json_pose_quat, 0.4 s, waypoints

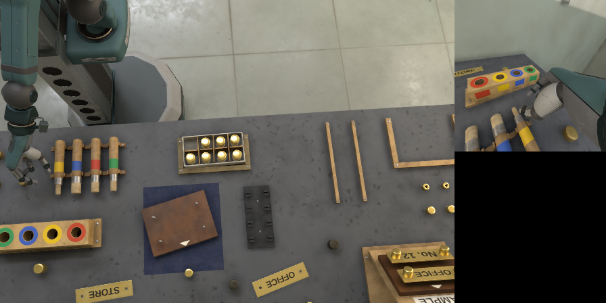R -50 -528 105, 34 -42 -84, -77 -63 1, 15, tips 15 26 124, 15 69 126, 7 43 74. Base. Camera 436 -795 1207, 2 27 -96, 100 -6 1
{"arm": {"position": [-0.050, -0.528, 0.105], "rotation": [0.125, 0.867, -0.410, 0.252], "gripper": 0.015, "thumb": [0.015, 0.026, 0.124], "index": [0.015, 0.069, 0.126], "middle": [0.007, 0.043, 0.074]}, "base": [0.000, 0.000, 0.000]}

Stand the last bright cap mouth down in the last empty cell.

{"arm": {"position": [-0.066, -0.694, 0.103], "rotation": [0.068, 0.928, -0.322, 0.175], "gripper": 0.016, "index": [0.015, 0.068, 0.125], "middle": [0.007, 0.044, 0.074]}}
